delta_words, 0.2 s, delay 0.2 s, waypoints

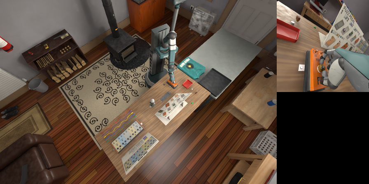R 349 1499 841, 0 100 -1, 11 -1 -99, 2, tips 6 35 106, 29 61 108, 6 44 69. Base. Camera 1551, -7 90 42, 100 7 0

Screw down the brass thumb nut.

R right 0 tipaway 0 close 2t511501499i492496498m500500499 B500500500
